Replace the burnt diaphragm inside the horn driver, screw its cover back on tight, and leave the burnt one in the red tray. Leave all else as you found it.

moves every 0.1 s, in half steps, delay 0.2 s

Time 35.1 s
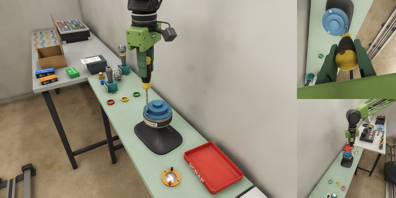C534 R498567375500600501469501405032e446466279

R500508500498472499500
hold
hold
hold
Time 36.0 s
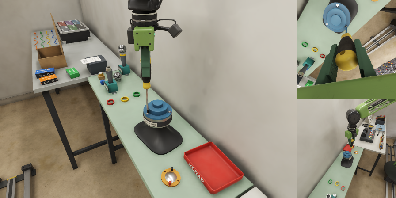C534 R498566375500600500491500400032e446466279

R498500499500578500500
R498500499500578500500
R499500502500578500500
R499498502500578500500
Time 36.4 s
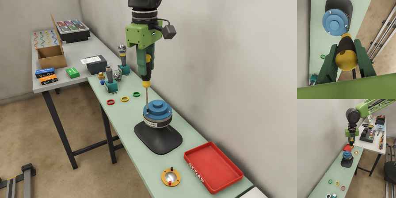C534 R498566375500600500438500421032e446466278

R500498500500578500500
R500500500500578500500
R500500500500578500500
R500500500500578500500
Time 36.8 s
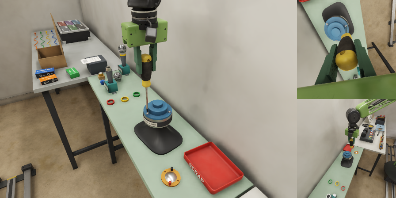C534 R498566375500600500405500470032e446466279

R499500502500580500500
R499500502500580500500
R500500500500578500500
R500498500500578500500
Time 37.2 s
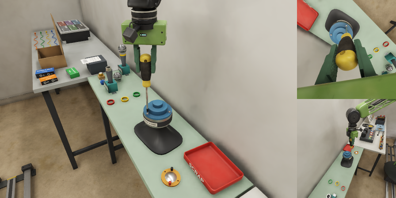C534 R498566376500600500405500530032e446466279

R502500501500578500500
R500500500500578500500
R500500500500578500500
R499500502500578500500
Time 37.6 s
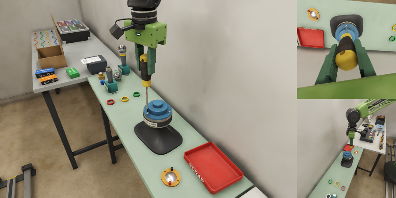C534 R498566376500600500438500579032e446466279

R502500501500578500500
R502500501500580500500
R500500500500580500500
R500500500500578500500
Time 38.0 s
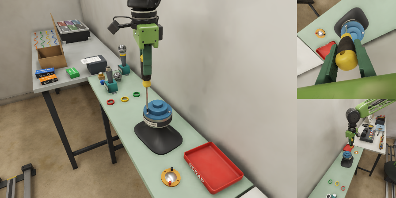C534 R498566376500600500494500600032e446466279

R501498498500578500500
R503500499500578500500
R500500500500578500500
R500500500500578500500
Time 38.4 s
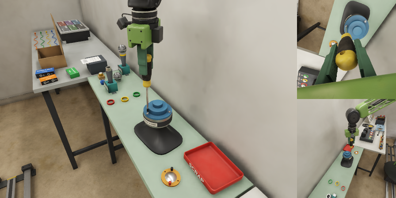C534 R498566376500600500552500585032e446466279

R500498500500578500500
R500500500500578500500
R500500500500578500500
R501500498500576500500
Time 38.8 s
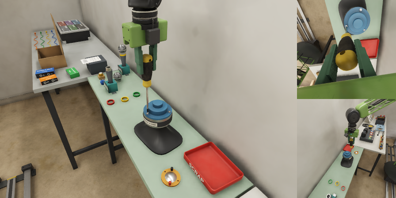C534 R498566376500600500591500541032e446466279

R501508498500552500500
R500516500
R499514502500476500500
R500508500498440499500
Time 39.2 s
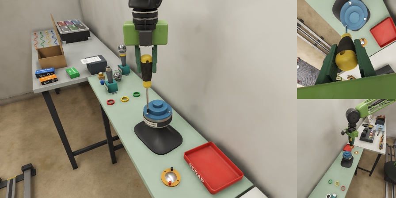C534 R498567375500600500600500497032e447467279

R500508500498424499500
R502508501500420500500
R502508501500420500500
R501508503498420499500
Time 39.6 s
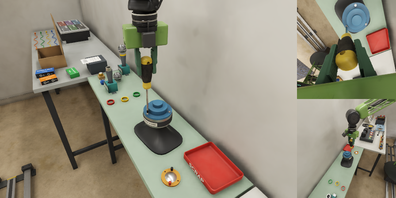C534 R498567376500600500592500539032e446467279

R499508502498420499500
R500508500500418500500
R500508500500418500500
R500508500500420500500
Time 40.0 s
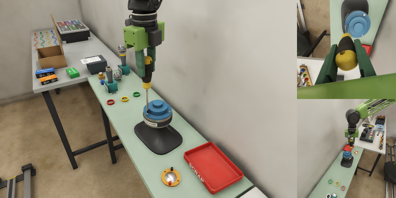C534 R498567376500600500554500584032e446467279

R500508500500420500500
R500508500499418502500
R499508502499418502500
R499508502500420500500
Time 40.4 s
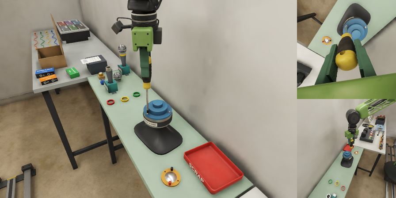C534 R498567376500600500496500600032e446467279

R498508499500420500500
R500508500499420502500
R500508500499418502500
R500508500499418502500
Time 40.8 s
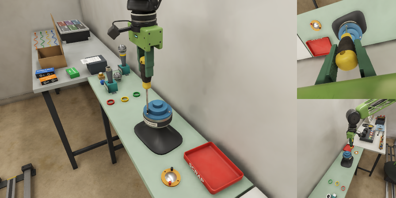C534 R498567376501600500440500580032e446466279

R498508499500420500500
R500508500499420502500
R500508500499418502500
R500508500499418502500
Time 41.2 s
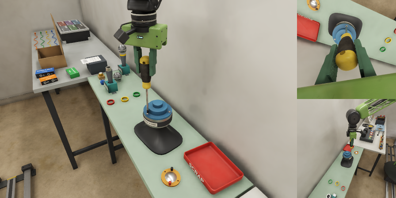C534 R498567375501600500405501532032e446466279

R499508497500420500500
R500508500499420502500
R500508500497420501500
R500508500497420501500
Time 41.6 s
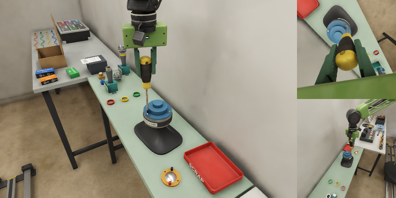C534 R498567375501600501404501472032e446466279

R501508498499418502500
R501508498499418502500
R500508500499420502500
R500508500498420499500
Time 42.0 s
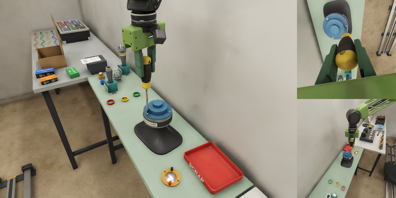C534 R498567375500600501437500423032e446466279

R500508500497420501500
R500508500497440501500
R500508500499472502500
R501508498
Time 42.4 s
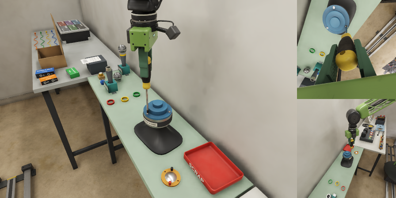C534 R498567375500600500489500401032e446466279

hold
hold
R500502500498498499500
R500492500
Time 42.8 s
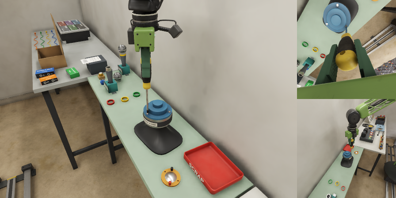C534 R498567375500600501496501400032e446466279

R500488500498520499500
R498490499500552500500
R497498501500572500500
R500500500500578500500
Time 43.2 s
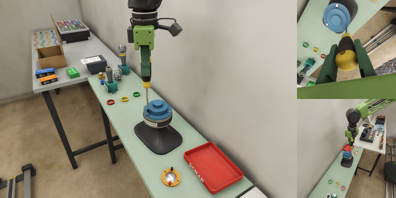C534 R498566375500600500484500401032e446466278

R500500500500578500500
R500500500500578500500
R499500502500578500500
R499500502500580500500
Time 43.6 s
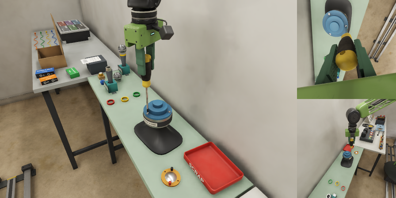C534 R498566375500600500432500427032e446466278

R500498500500580500500
R500498500500578500500
R500500500500578500500
R500500500500578500500
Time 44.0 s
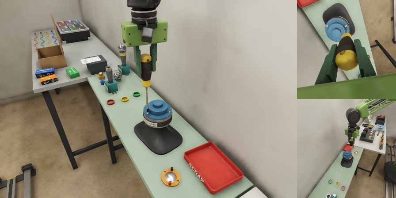C534 R498566375500600500402500479032e446466279

R500500500500578500500
R499500502500578500500
R499500502500578500500
R500500500500578500500
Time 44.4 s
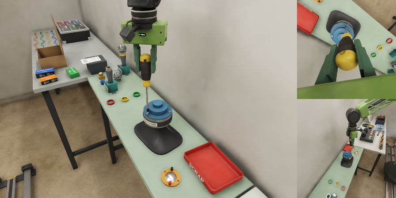C534 R498566375500600500408500538032e446466279

R500500500500580500500
R502500501500580500500
R502500501500578500500
R500500500500578500500
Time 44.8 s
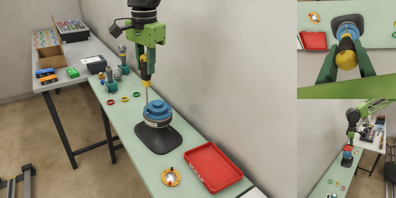C534 R498566376500600500446500584032e446466279

R500500500500578500500
R500500500500578500500
R500500500500578500500
R500498500500578500500
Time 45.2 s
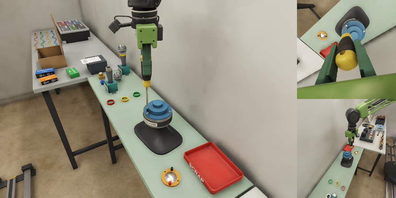C534 R498566376500600500503500600032e446466279

R502498501500578500500
R503500499501578498500
R501500498501580498500
R498498499500580500500
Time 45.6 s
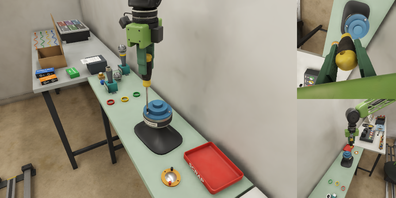C534 R498566376500600500559500581032e446466279

R500500500500578500500
R502502501500578500500
R501500498500578500500
R501504498500564500500
